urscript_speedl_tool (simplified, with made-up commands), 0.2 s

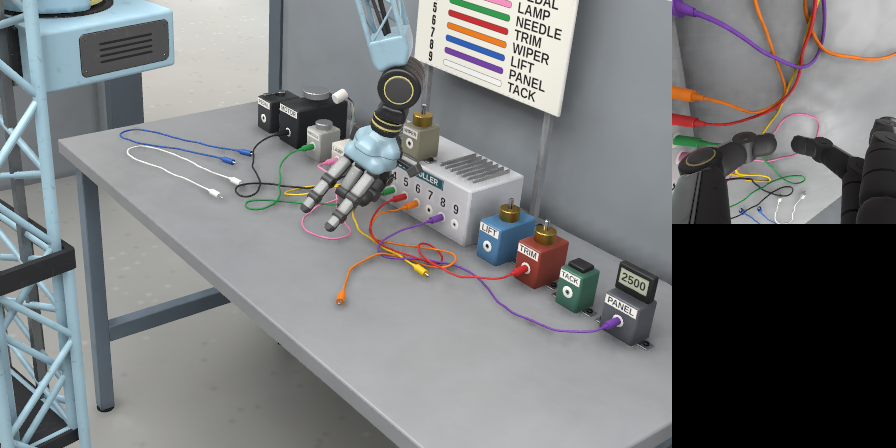R 77 807 1682, -25 96 10, -63 -8 -77, 16, tips 0 -21 158, 30 119 162, 0 19 160, -30 125 157. Camera 866, 2 45 89, 100 -4 0

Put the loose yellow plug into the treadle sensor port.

speedl(in_tool([-0.041, -0.056, 0.049, 0.20, -0.10, 0.66]), a=5)
rq_move(229)
set_thumb([0.000, 0.000, 0.000])
set_index([0.000, -0.004, 0.009])
set_middle([0.000, 0.000, 0.000])
set_ring([0.000, 0.000, 0.000])
